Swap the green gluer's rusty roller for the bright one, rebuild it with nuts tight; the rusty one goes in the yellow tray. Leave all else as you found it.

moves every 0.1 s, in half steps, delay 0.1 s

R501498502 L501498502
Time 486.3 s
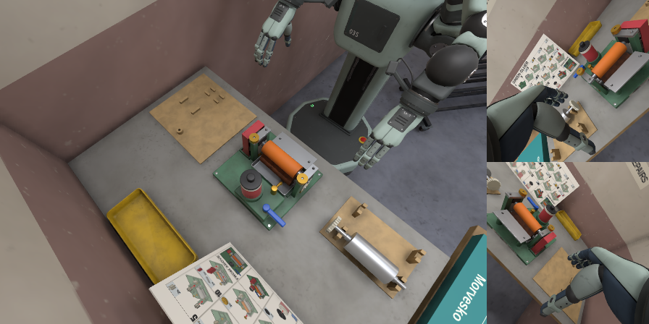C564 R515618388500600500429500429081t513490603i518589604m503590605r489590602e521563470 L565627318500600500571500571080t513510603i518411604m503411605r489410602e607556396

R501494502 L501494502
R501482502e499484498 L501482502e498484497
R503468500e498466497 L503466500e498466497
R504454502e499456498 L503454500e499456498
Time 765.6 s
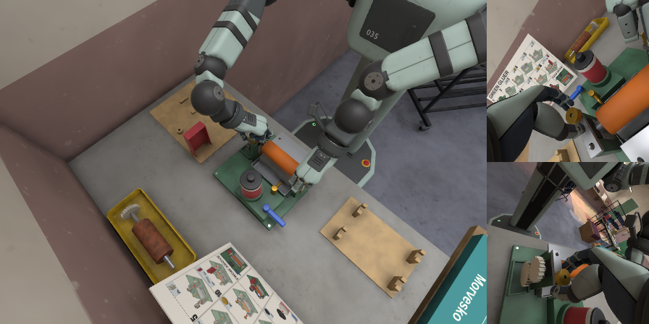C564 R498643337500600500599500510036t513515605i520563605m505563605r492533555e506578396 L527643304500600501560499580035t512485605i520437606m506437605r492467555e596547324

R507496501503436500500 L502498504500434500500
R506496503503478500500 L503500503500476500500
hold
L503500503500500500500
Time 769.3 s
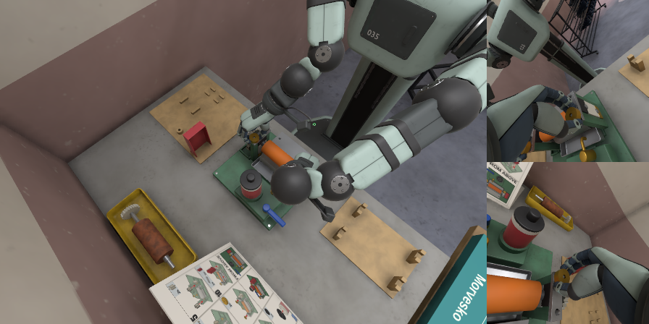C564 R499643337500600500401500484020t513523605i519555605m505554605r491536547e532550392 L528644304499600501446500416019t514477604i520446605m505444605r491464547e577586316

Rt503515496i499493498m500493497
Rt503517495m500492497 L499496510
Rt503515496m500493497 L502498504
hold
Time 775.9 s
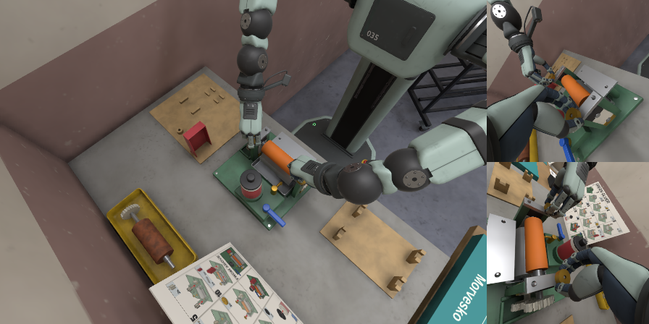C564 R499643337501600501480501402018t508524604i522552605m506556606r491536547e510551416 L528644305500600500559500419019t517477604i519446605m505445605r492465547e602562307

Lt495473489m500511495
Rt511527490m500484493
hold
Rt508525490i496486495
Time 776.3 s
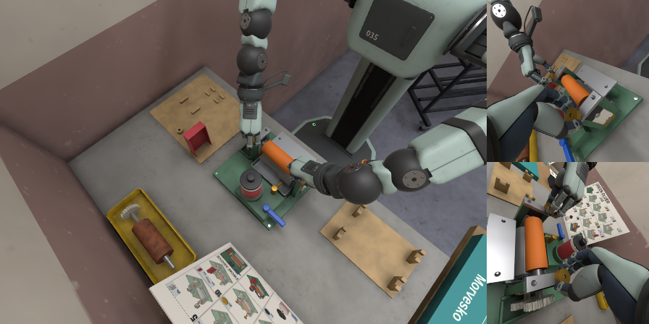C564 R499643337501600501490501401018t512523604i522553605m505554605r491536547e510551416 L528644305500600500567500426019t512477604i520446605m505445605r492464546e602562307

hold
L499496504500510500500
L499496507500528500500
L499494507499554501500
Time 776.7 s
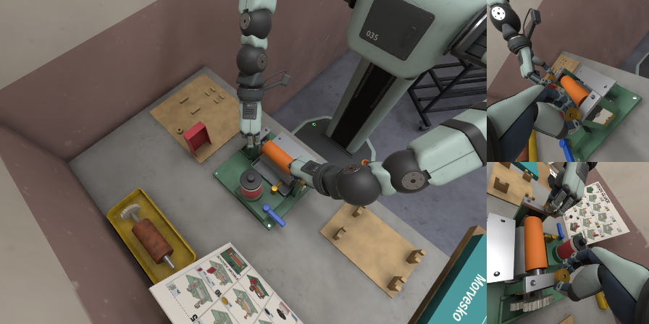C564 R499643337501600501490501401018t512523604i522553605m506554606r491536547e510551416 L528644305501600500563500422019t513477604i519445605m505445605r492464546e601562307

L499496507499584501500
L499496507500582500500
L500496508500560500500
L502496507500544500500t493473489m501510496
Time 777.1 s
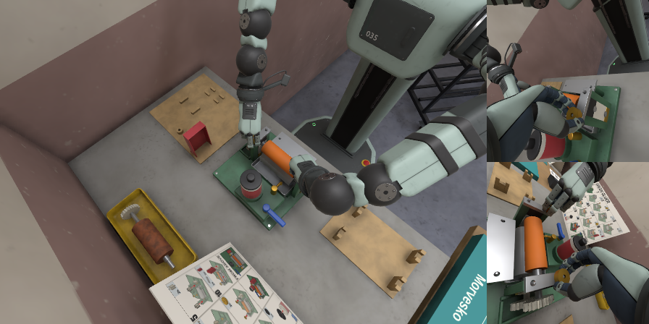C564 R499643337501600501490501400018t512523604i522553605m506554606r491536547e510551416 L527644305500600500517500401018t517477604i519446605m504447604r492464546e592570308

L500496506500538500500
Rt508526490 L497496506500538500500
R500498503 L502498504500500500500
Lt489474489i499512496
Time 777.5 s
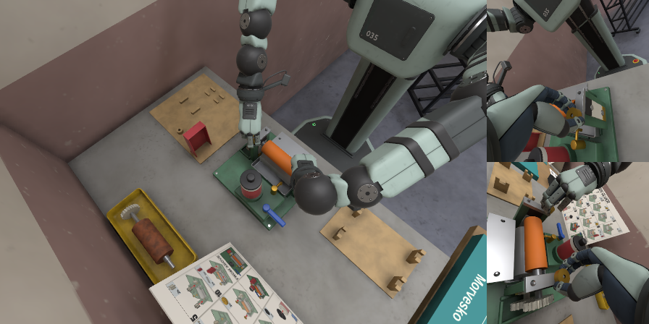C564 R499643337501600501490501401018t512523604i522553605m506554606r491536547e510551416 L527644305501600501492501400017t519477604i519447605m505447604r492464546e586577310

hold
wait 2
L502498504500500500500
Lt489474489i499511496
Rt509526490i496485494m498484492
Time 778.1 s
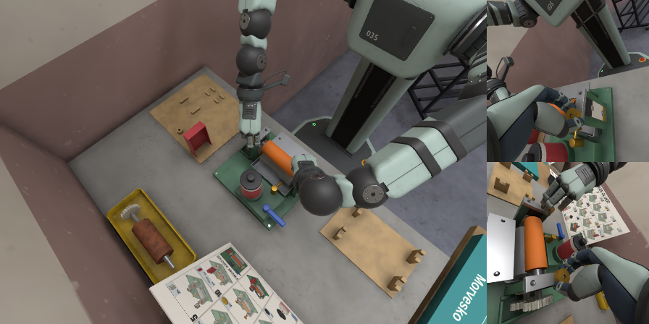C564 R499643337501600501490501400018t513523604i522554605m506554606r491536547e510551416 L528644305501600501500501400017t517476604i520447605m505446605r492464546e588575309

hold
hold
R500498503t505515496i497492498m501491497 Lt494485495i499506498m500506498
Rt501501500i500499500m501500500 Lt499499500i500501500m500501500
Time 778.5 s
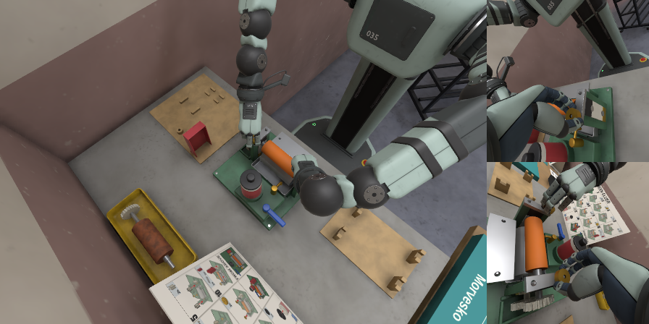C564 R499643337501600501490501400018t513523604i521553605m503553605r491536547e510551416 L528644305501600501501501400017t516476604i520447605m505446605r492464546e588575309

Rt500499500i500501500m501501500 L499498504499504501500t500501500i500499500m500499500
Rm501501500 Li500499500
Rt501500500i500501500m501501500 Lt499500500i500499500m500499500
Rt501499500i500501500m501501500 Lt498500500i500499500m500499500
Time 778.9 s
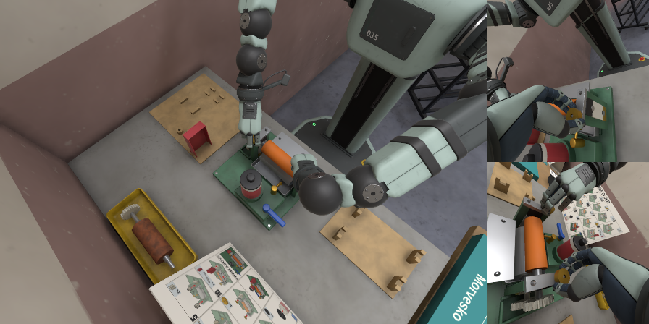C564 R499643337501600501490501401022t512521604i522556605m504556606r491536547e510551416 L528644305500600500499500400021t518479605i521446605m505445605r492464546e588575310

Rt501496500i500504500m500504500 Lt498503500i500495500m500496500
Rt500493500i499508500m500509500r500499504 Lt496507499i500491500m500492500r500501504
Rt500491500i498513499m500512499 L503498503t495511499i499489500m500489500r500503505
Rt500490500i498512500m501511499r500499504 Li499491500r500502506
Rt500490500i499510500m501510500r500499505 Lt498504500m500495500r500501505
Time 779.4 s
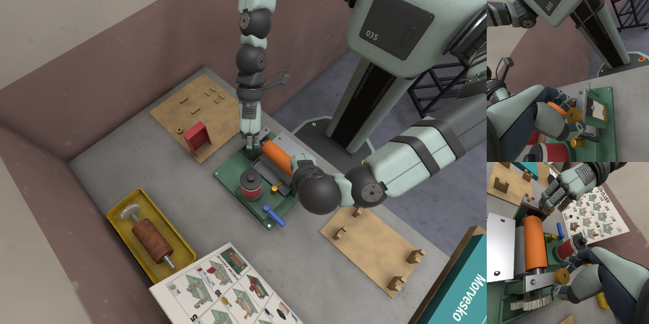C564 R499643337501600501490501401037t513515604i521564605m505564606r491535549e510551416 L527644305500600500499500400036t514486604i520437605m505437605r492465549e587575310

Rt500489500i499509500m500510500 Lr500500504
Rt500489500i500510500m500510500r501499504
Rt500488500i500511500m500511500
Rt500489499i500510500m500511500
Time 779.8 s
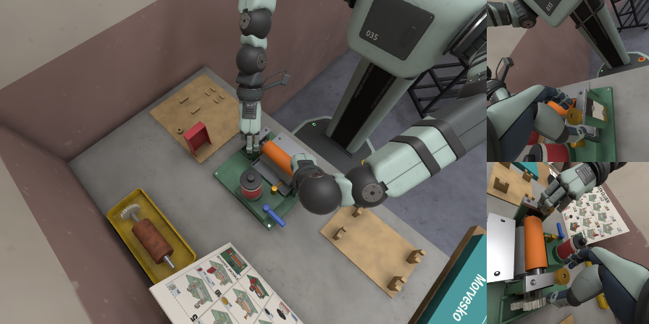C564 R499643337501600501490501401062t513502605i520577605m505577605r491534554e510551416 L527644305500600500499500400045t512490604i520432605m505432605r492466555e587575310

Ri500507499
hold
hold
Rt500499500
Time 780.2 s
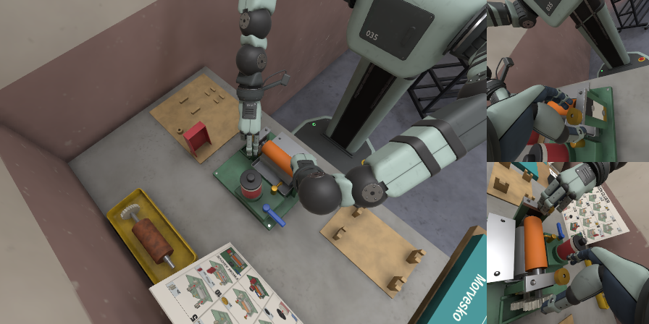C564 R499643337501600501490501401081t513492604i520586605m505588605r492534556e510551416 L527644305500600500499500400045t512490604i520432605m505432605r492466555e588575310

Ri500503499
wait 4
R501496501 L503496503
R501492501 L503492503
R501484501 L503484503
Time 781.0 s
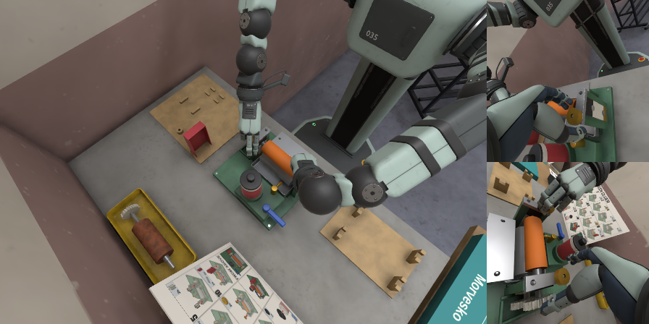C564 R499643337501600501490501401081t513491604i520586605m505588605r492534556e510551416 L527644305500600500499500400045t512490604i520432605m505432605r492466555e588575310

R503472503 L503474503
R494464503500504500500 L504460501500492500500
R476458508499516501500 L507444501500474500500
R450460516499528501500 L514428499500456500500
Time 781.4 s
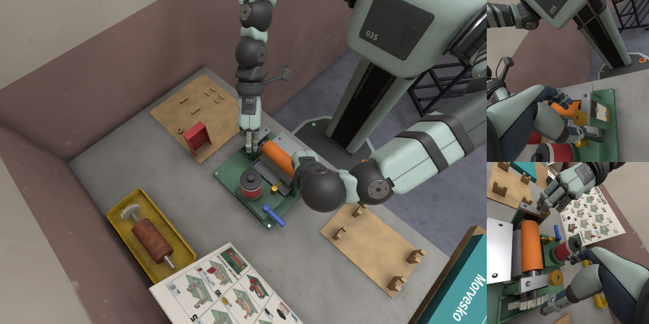C564 R498638337501600501489501401081t513491604i520586605m505588605r492534556e511548418 L528638305500600500501500400045t512490604i520432605m505432605r492466555e589572310

R420468524500536500500 L528410496500442500500
R399480529500542500500 L545402490500432500500
R389492531499546501500 L562410484500430500500
R391506530500546503500 L579426480500430500500
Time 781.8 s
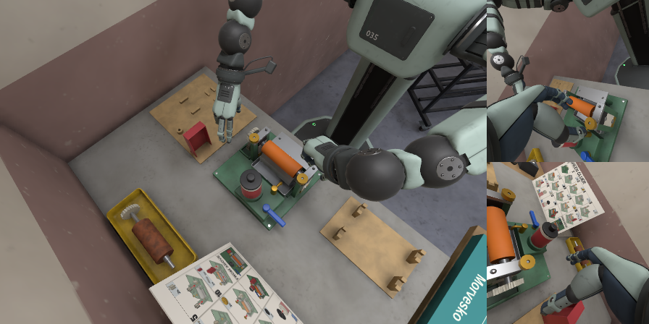C564 R482632341501600500464501407081t513491604i520586605m505588605r492534556e511547422 L533620304500600500541500409045t512490604i520432605m505432605r492466555e605555309

R396518529500544503500 L593446477500430500500
R415526524499538501500 L601472474500430500500e627460525
R441534516499530501500 L605498472500428500500e623476527
R469532510500520503500 L594518475500436500500e599490526
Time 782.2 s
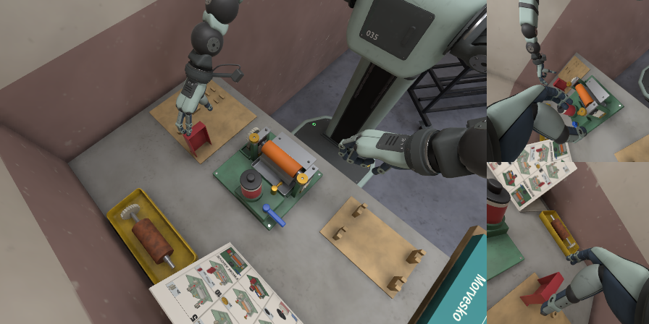C564 R460635347501600500436500423081t513491604i520586605m505588605r492534556e507552420 L552608298500600500582500443045t512490604i520432605m505432605r492466555e633541315

R490520505 L564530483500452500500
R499512501500502500500 L539538490500462500500
R499508501 L528540493500466500500e547536476
R500506503 L521538495500470500500e548550460
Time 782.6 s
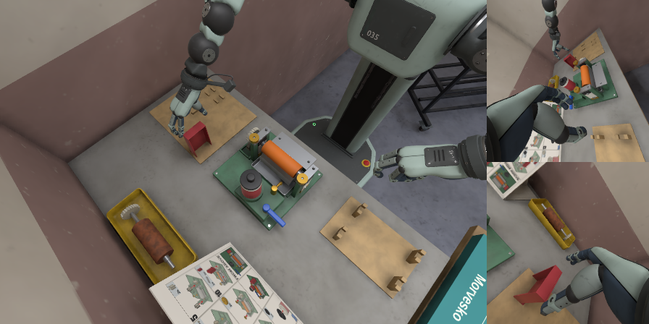C564 R456641348500600500429500430081t513491604i520586605m505588605r492534556e505556417 L568616294500600500599500483045t512490604i520432605m505432605r492466555e654543317

R503502500 L514532497500476500500e523534472
R503500500 L507520501499486499500
hold
hold
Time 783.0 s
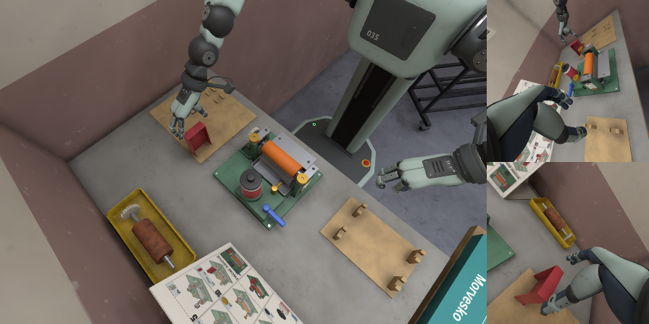C564 R456641347500600500429500430081t513491604i520586605m505588605r492534556e505556417 L570622293500600500600500498045t512490604i520432605m505432605r492466555e657548314

hold
hold
L501498501
hold
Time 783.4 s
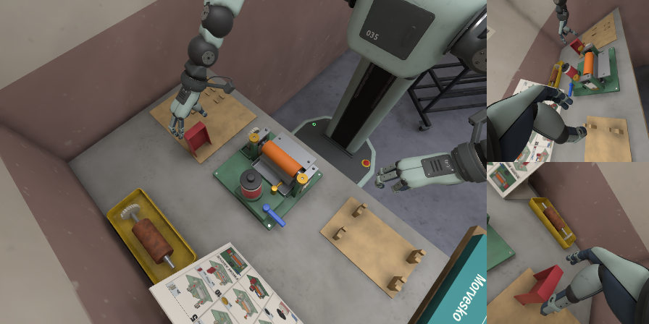C564 R455642348500600500429500430081t513491604i520586605m505588605r492534556e505556417 L570622293500600500600500497045t512490604i520432605m505432605r492466555e657548314

hold
hold
R501514501500502500500 L502498504
R501530501
R501536501
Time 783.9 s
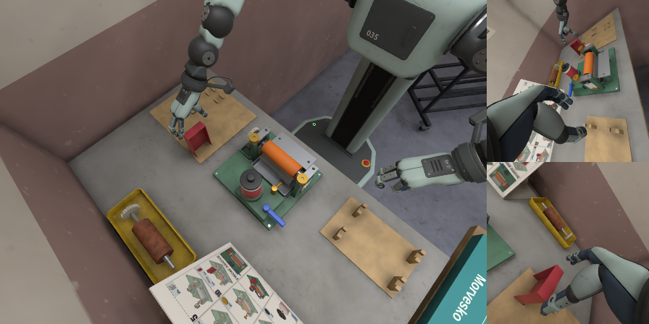C564 R455643348500600500429500430081t513491604i520586605m505588605r492534556e505556416 L570622294500600500600500497045t512490604i520432605m505432605r492466555e657547314

R501532501
R502520504
R502506504
hold
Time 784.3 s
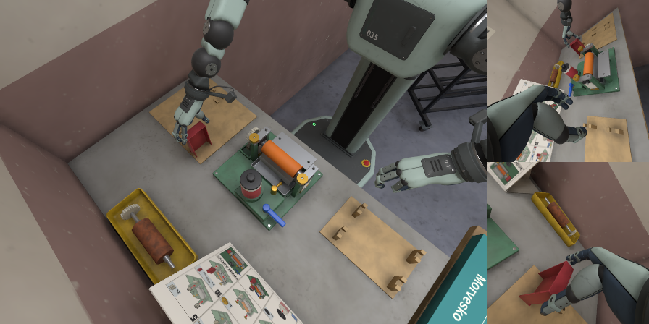C564 R456649347500600500428500430081t513491604i520586605m505588605r492534556e503560415 L570622293500600500600500497045t512490604i520432605m505432605r492466555e657547314

hold
Rt500501500i500499500m500498500
Rt500504501i500497500m500495500
Rt500505501i500497500
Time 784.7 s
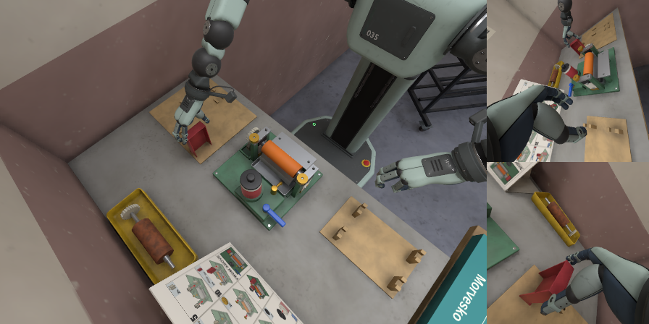C564 R456649348500600500428500430081t513492604i520584606m505587605r492534556e503560415 L570622294500600500600500497045t512490604i520432605m505432605r492466555e657547314

Rt500507500i500500499m500495500
Ri500502498m500495500
Rt500504500i500503498m500495500
Rt500499500i500508498m500495500
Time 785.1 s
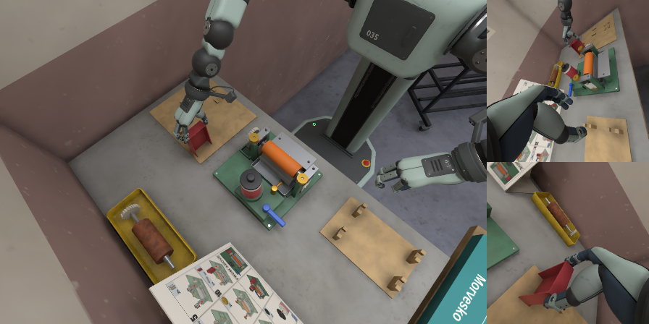C564 R456650348500600500428500430069t513498604i519580607m505580605r492534556e503560415 L570622294500600500600500497045t512490604i520432605m505432605r492466555e657547314

Rm500495500
Rm500495500
Rm500495500
Rt500508501i500498501m500498500r500500499
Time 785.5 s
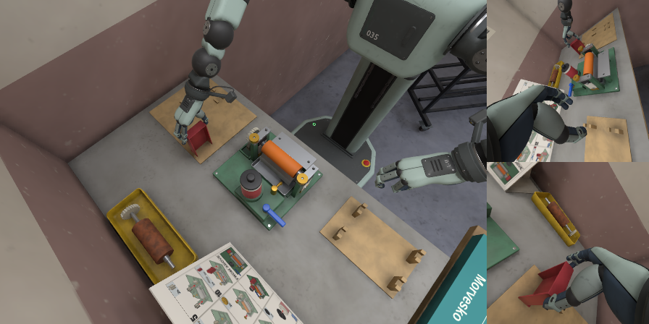C564 R456650348500600500428500430072t513496604i520587605m505575605r492534556e503560415 L570622294500600500600500497045t512490604i520432605m505432605r492466555e657547314

Rt500516501i500494501m500496499r500500498
Rt500522501i500491502m500493499r500500497
R501490501t500517500m500490499
R503478503i500496501m500486499r500500498
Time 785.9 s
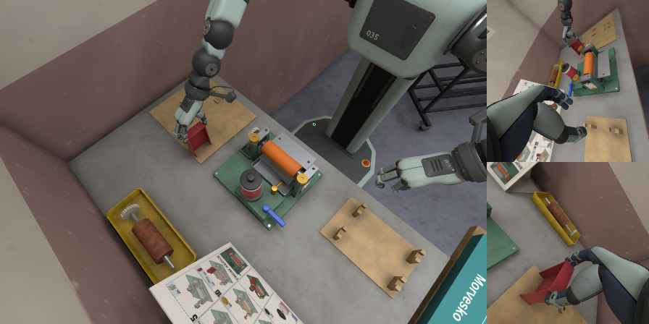C564 R456649348500600500428500430064t513503605i519580607m505578605r492534553e503560415 L570622294500600500600500497045t512490604i520432605m505432605r492466555e657547314

R521472506t499514500i500496501r500500498
R547470511t499515500r500500498
R580476517500502500500r500500498
R606486522
